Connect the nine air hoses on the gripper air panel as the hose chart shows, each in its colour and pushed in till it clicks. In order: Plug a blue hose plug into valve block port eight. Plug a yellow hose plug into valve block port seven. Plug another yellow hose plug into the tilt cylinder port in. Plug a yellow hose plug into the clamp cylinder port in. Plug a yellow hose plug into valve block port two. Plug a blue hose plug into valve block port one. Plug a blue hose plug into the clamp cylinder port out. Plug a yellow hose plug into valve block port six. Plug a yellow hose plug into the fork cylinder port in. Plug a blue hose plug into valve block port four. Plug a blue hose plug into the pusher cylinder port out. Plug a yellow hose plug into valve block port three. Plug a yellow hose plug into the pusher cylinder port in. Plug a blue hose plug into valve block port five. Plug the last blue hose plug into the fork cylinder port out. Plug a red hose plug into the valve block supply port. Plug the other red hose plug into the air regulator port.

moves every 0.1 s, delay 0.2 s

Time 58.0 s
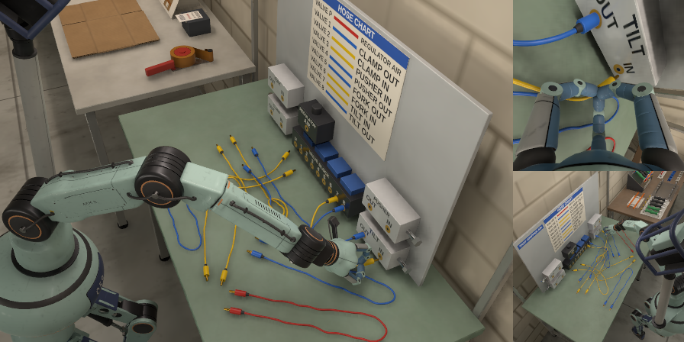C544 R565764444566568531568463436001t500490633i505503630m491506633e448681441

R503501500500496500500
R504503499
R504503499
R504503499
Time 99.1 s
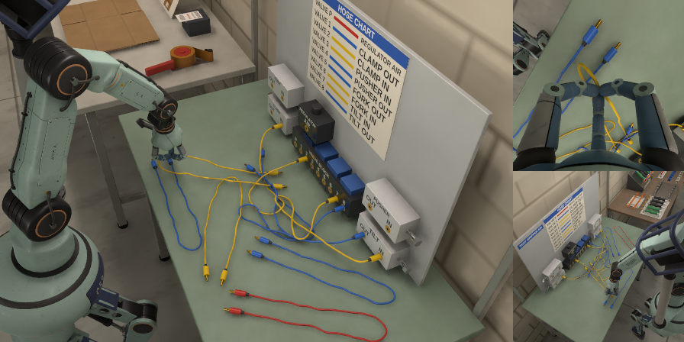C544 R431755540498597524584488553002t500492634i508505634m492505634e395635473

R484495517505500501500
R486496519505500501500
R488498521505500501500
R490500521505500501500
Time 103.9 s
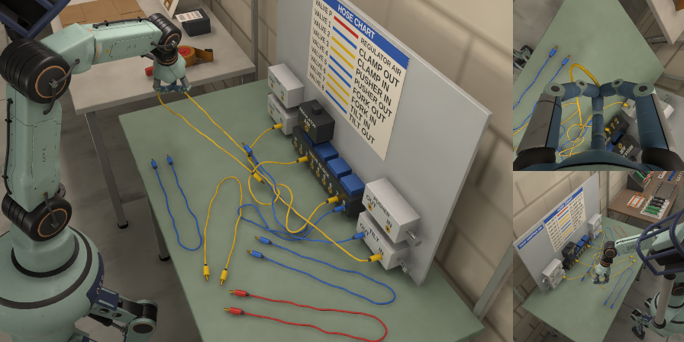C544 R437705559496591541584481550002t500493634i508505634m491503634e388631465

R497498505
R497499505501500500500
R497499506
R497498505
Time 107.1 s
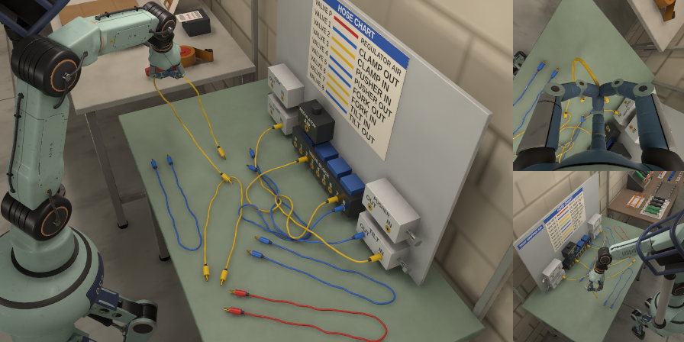C544 R433703574496590544584480550002t500492634i508505634m492504633e391633473

R505527517503500500500
R499531522504500500500
R493534525504500500500
R489535526503500500500
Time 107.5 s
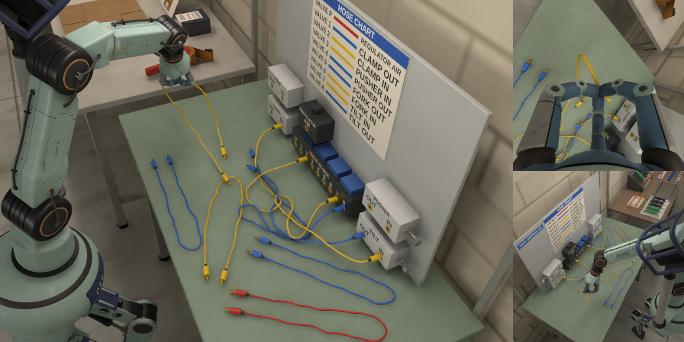C544 R438714580496588547584478549002t500492634i508505634m492504633e395636479

R487535525503500500500
R485536524503500500500
R483535522503501500500
R482534521503500500500
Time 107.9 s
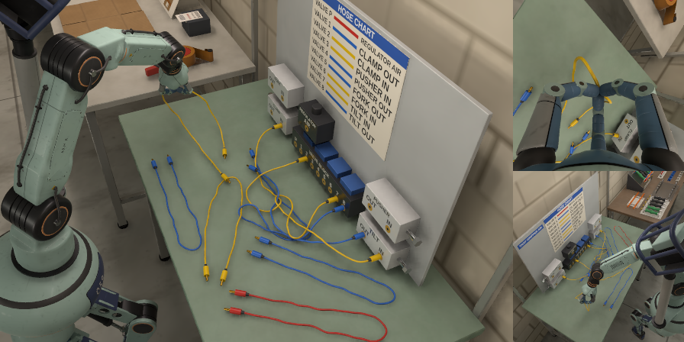C544 R433729591495586551584476548002t500492634i508505634m492504633e399640488

R481534522502500500500
R480534522
R480534522
R480531521
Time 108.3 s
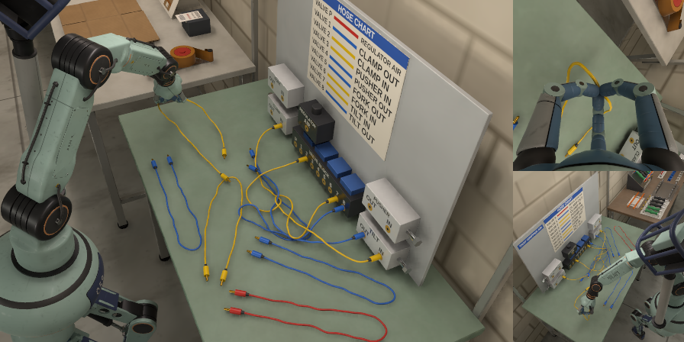C544 R425744601495585553585475547002t500492634i508505634m492504633e400646497

R480530520
R480528519500500500500
R482525517499500500500
R483524515498500500500
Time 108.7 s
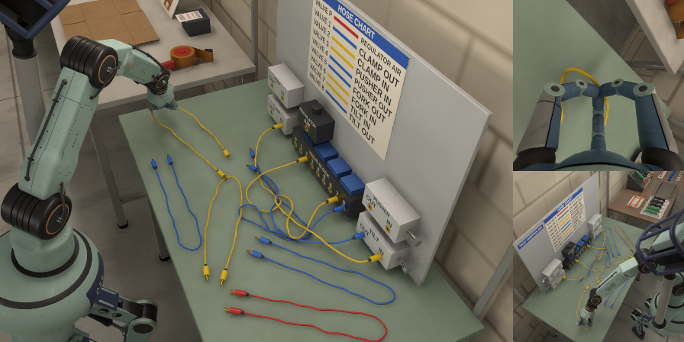C544 R416758610495585553585475547002t500492634i508505634m492504633e400653509

R485520513
R487516510499500500500
R493509506t500498498i499499497m499501498
Rt500487500i509505499m490506500
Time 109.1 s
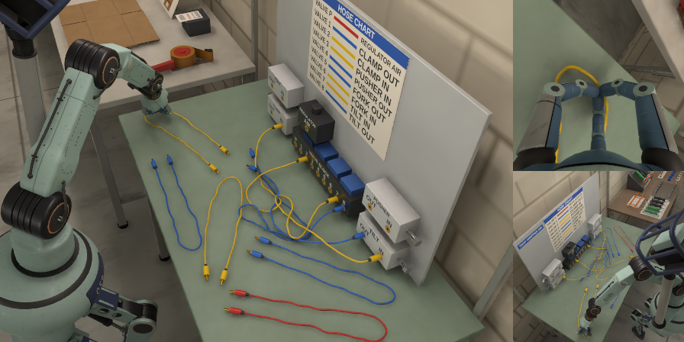C544 R409768616495586551585477548002t500492634i508505634m492504633e398660517

Rt500480500i516509499m484510500
Rt500481501i516509500m484510501
Rt500489500
Rt500496499
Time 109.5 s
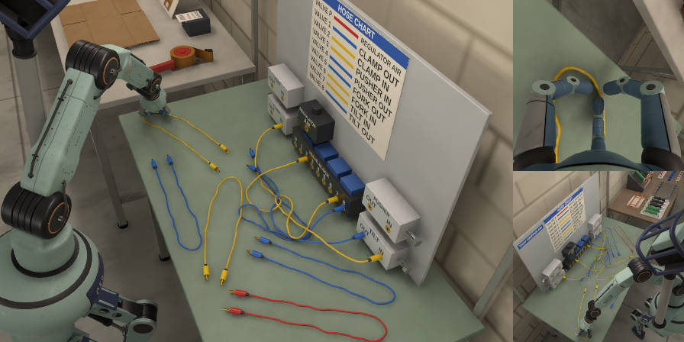C544 R408769617495586550585477548026t500478634i518510633m482510633e397661519

hold
hold
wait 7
R499498500
R499495500
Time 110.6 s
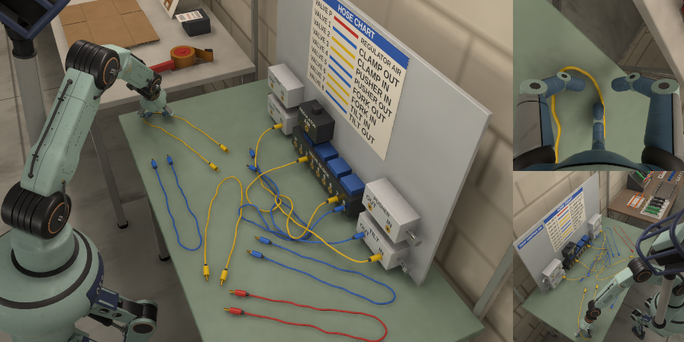C544 R408769617495586550585477548042t500471633i525514633m475514633e397661519

R500490500
R502485499t500506500i495498500m505497500
R507479494500500499500
R515475487500499498500i495497500
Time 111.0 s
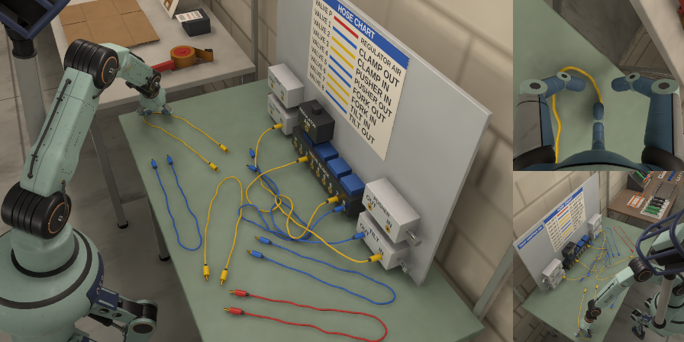C544 R408766617495586550585477548042t500471633i525514633m475514633e397660518

R526475478498496498500t500503500i496497500m505497500
R534478472496493498500t500502500i496497500m505498500
R539483468495492498500t500503500
R539487467494491499500t500503500
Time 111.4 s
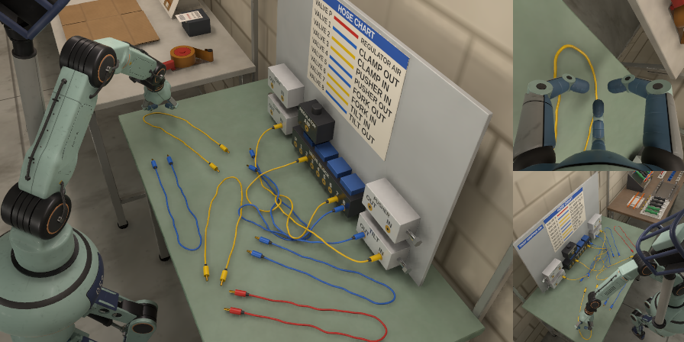C544 R414757612496587550583475550030t500477633i520512633m480511633e398654511

R540490467494490500500t500501499i497499498m503498498
R540493467495489501500t500501499i496498498m503498498
R541495466496489501500i498499499m501499499
R539496467496489502500t500501501i501500501m498501501
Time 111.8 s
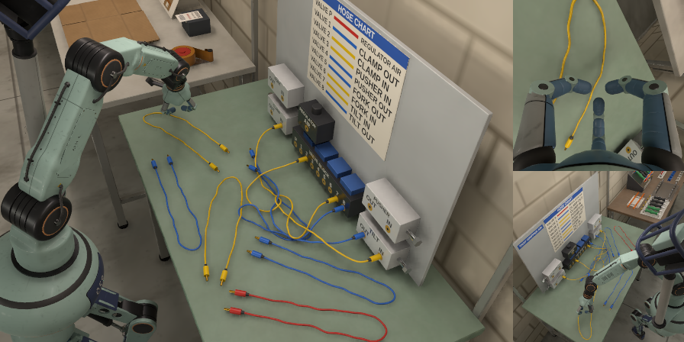C544 R434751595490591541573479565022t500480632i516509632m485509632e405651503

R539497468497489502500t500501501m498501501
R540499468498488503500
R539500468500488503500
R539501467501488503500
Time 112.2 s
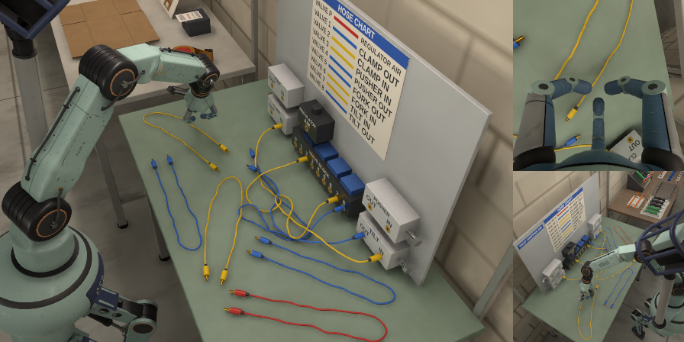C544 R451749581481592535562483577021t500481633i516509632m484509632e413653498

R538502468501489503500
R538504468502489504500
R538505468504488504500
R537506469505488503500
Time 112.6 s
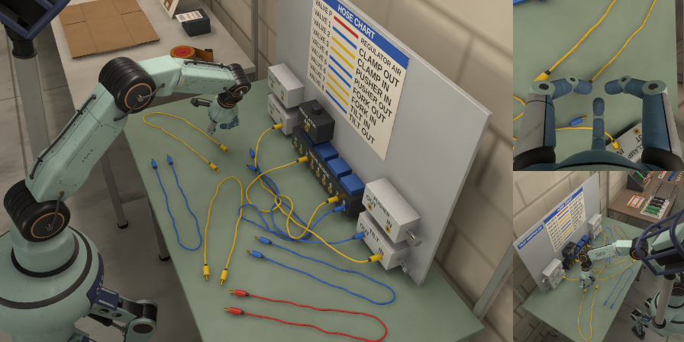C544 R467749567471590532548485587022t500481633i516509632m484509632e423660494

R536508469506489502500
R535511470507490502500
R534514471507490501500
R533517472507490500500
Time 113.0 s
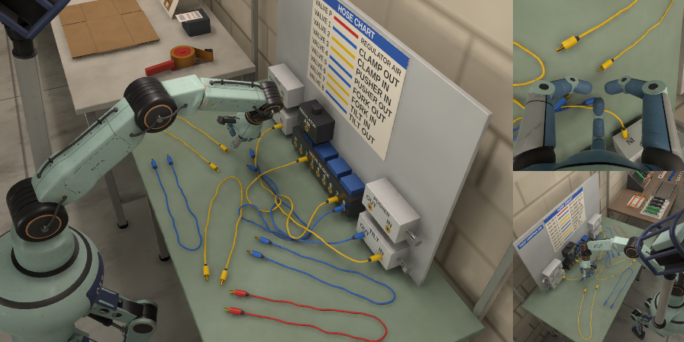C544 R481752554462586533534480592022t500481633i516509632m484509632e435671490

R528520476506493500500
R521522482504496501500
R512520490
R505518495500500501500
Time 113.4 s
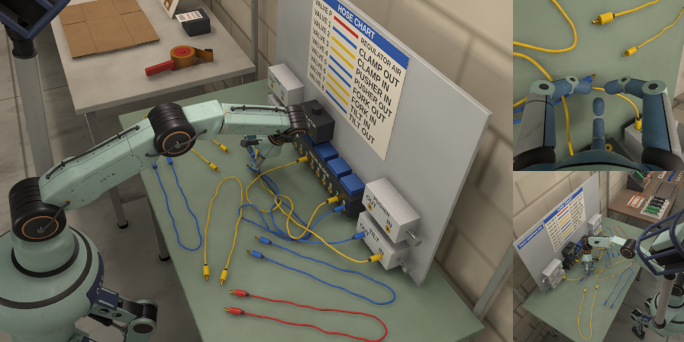C544 R495759542456582536522471593022t500481633i516509632m484509632e445686486

R501513499
R500508501
R499504501
hold
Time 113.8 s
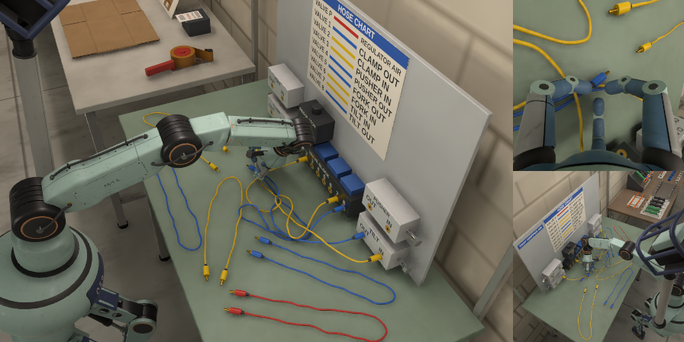C544 R498766539454581536521470593022t500481633i516509632m484509632e449695485

hold
hold
R499501500500502501500
R498503500500505501500
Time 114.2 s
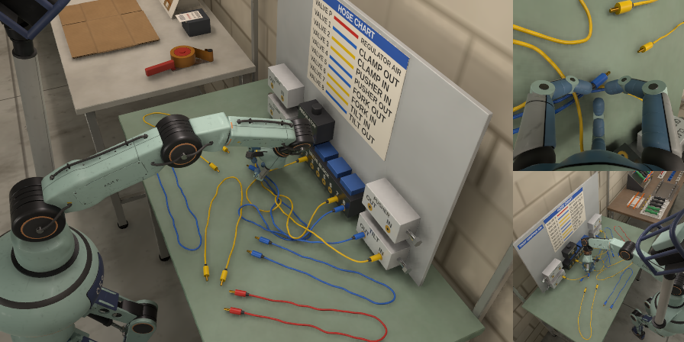C544 R498767540454581536521470593022t500481633i516509632m484509632e449695486

R497504500500506501500
R497504500
R498505501
R499506501
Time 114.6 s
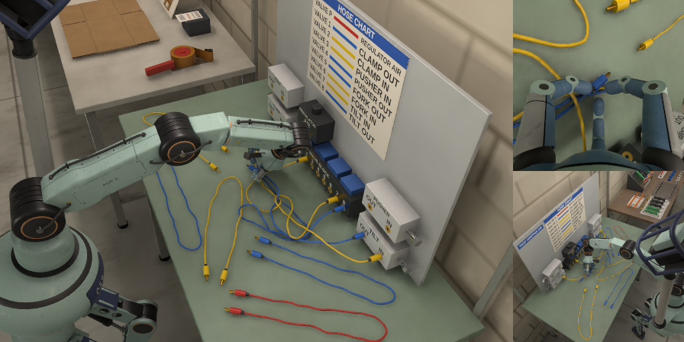C544 R497768540455581539527471592022t500481633i516509632m484509632e448692485

R500506500
R500506500
R500506500
R500506500
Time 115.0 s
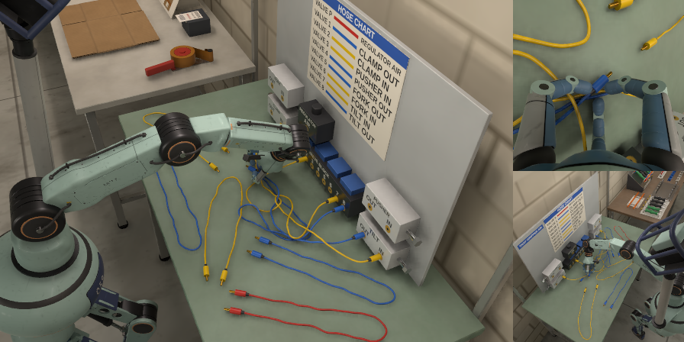C544 R497771540456581539527471592022t500481633i516509632m484509632e448693485

R500500500
hold
Rm498500501
R500500500t500499500m499500501
